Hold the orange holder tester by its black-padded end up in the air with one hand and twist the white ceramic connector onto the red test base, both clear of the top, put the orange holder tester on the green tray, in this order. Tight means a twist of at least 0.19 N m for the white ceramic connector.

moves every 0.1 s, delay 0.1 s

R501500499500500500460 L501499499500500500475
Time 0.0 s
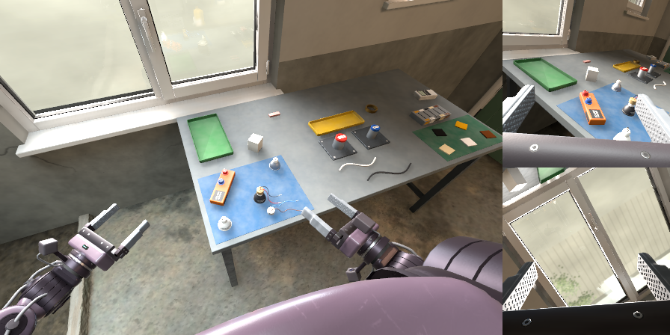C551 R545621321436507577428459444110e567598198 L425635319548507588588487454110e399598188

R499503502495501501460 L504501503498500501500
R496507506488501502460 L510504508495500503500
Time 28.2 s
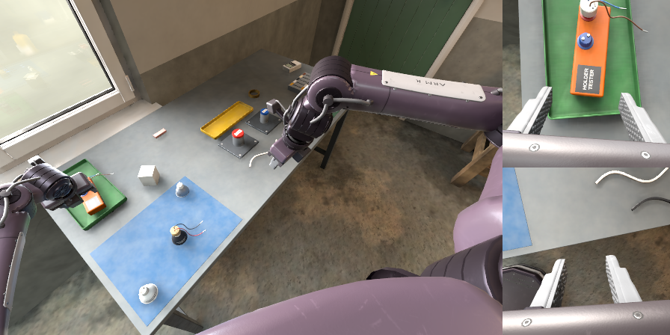C551 R523621354483594530570490570042e605549311 L370651341468588535573500568072e408607238

L504489494
hold
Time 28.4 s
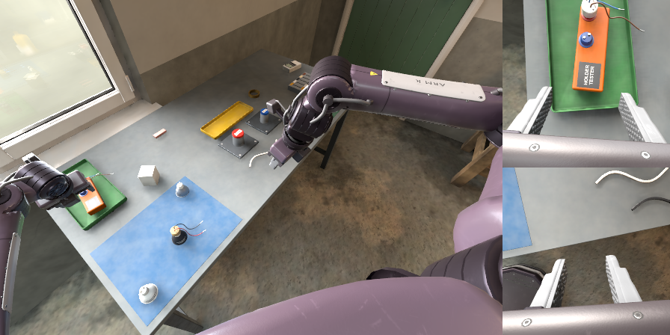C551 R523621354483594530570490570042e604549311 L371648340468588534573500568072e409608237

hold
L500499499
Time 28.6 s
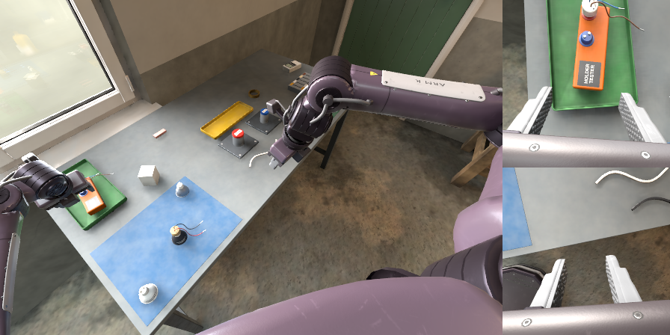C551 R523621354483594530570490570042e604549311 L371648340468588534573500568072e409608237

hold
hold
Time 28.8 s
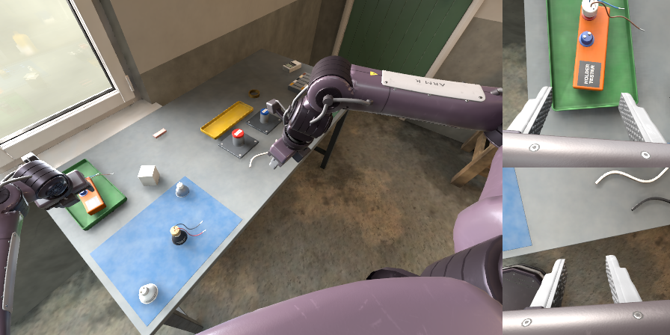C551 R523621354483594530570490570042e605549311 L371648340468588534573500568072e409608237

hold
hold
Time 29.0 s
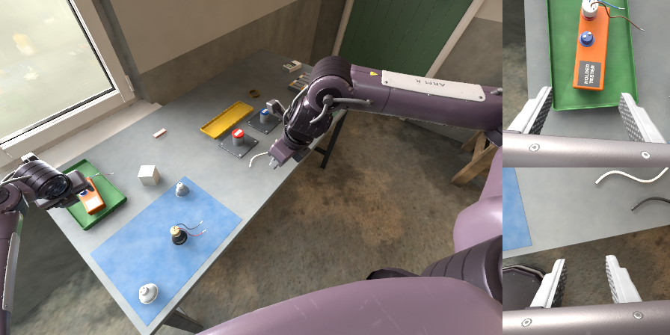C551 R523621354483594530570490570042e604549311 L371648340468588534573500568072e409608237

hold
hold
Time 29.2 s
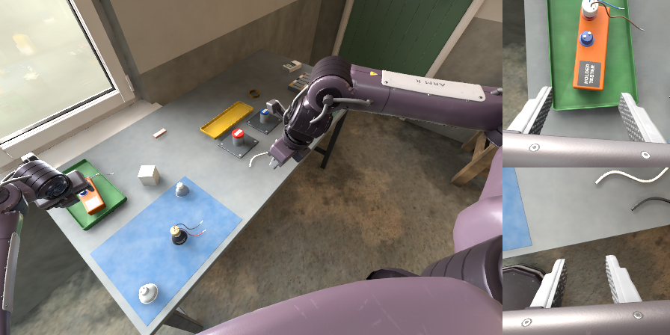C551 R523621354483594530570490570042e605549311 L371648340468588534573500568072e409608237

hold
hold
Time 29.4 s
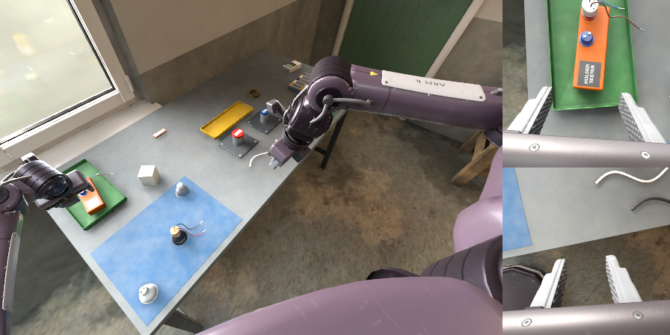C551 R523621354483594530570490570042e605549311 L371648340468588534573500568072e409608237

done
